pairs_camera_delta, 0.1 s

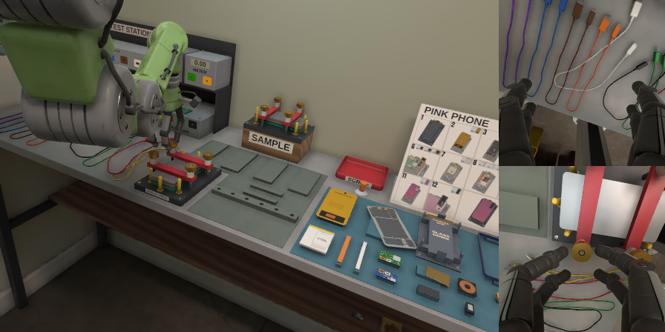R -221 -69 972, -12 88 47, -26 43 -87, 33, tips 18 -25 147, 18 25 147, -18 24 146, -18 -24 146. L -566 -246 1084, -11 88 46, 99 13 1, 126, tips 18 74 147, 18 -74 147, -18 -74 147, -18 74 147. Base. Camera 498, 11 -88 -46

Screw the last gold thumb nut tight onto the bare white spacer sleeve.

R: position x=+0 y=+5 z=-8 rotation rx=+3.1 ry=-24.6 rz=-13.0 grip=+1 thumb thumb_x=+1 thumb_y=+0 thumb_z=+0 index index_x=+0 index_y=+0 index_z=+0 middle middle_x=+0 middle_y=+0 middle_z=+0 ring ring_x=+0 ring_y=+0 ring_z=+0 | L: position x=+0 y=+0 z=+0 rotation rx=+0.1 ry=+0.0 rz=+0.0 | base forward=+0 left=+0 turn_left=+0.0
